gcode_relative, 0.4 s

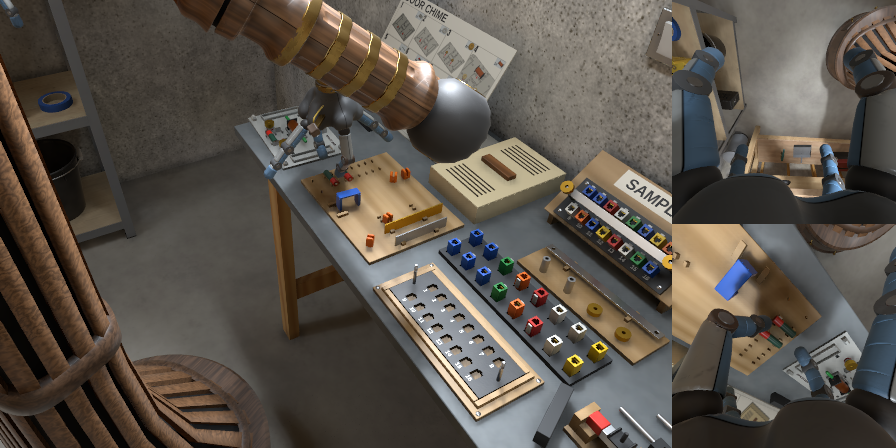R 538 -182 63, 0 0 -100, 45 89 0, 55, tips 0 -37 179, 145 0 158, 0 37 179, -146 0 157. L 293 654 277, 0 0 -100, 39 -92 0, 195, tips 0 110 179, 110 0 179, 0 -110 179, -110 0 179. Base. Camera -300 -780 788, 61 43 -66, 57 -82 0

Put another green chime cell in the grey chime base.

T1 G91 G1 X-0.6 Y-0.5 Z-26.0 A0.0 B0.0 C0.0 S55.5
